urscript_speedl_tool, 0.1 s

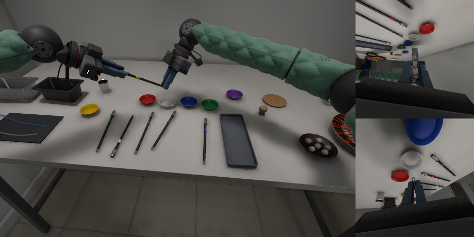R -48 366 646, -47 84 -29, 52 0 -85, 7. L -181 271 564, 71 55 44, -37 -23 90, 21. Camera 460, 0 64 77, 100 0 0

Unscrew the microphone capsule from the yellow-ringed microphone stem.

speedl(in_tool([0.000, 0.000, 0.000, 0.00, 0.00, 0.00]), a=5) # right
rq_move(255) # right
speedl(in_tool([0.000, 0.000, 0.000, -0.01, 0.02, 0.17]), a=5) # left
rq_move(198) # left
